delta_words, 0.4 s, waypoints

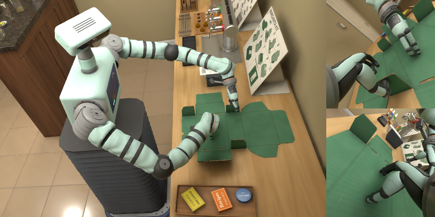R 44 1102 895, 1 100 1, 29 -1 96, 73, tips 13 -3 105, 18 82 106, 3 82 104. L 155 1053 977, 5 98 -17, -22 17 96, 28, tips 13 -11 91, 13 -67 92, 5 -36 62. Base. Camera 1116, -13 71 70, 98 18 0

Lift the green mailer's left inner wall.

R down 9 near 2 tipaway 0 close 1t500501500i500500500m501500501 L left 15 up 25 away 57 tipaway 0t500501500i500500500m501500500 B500500500
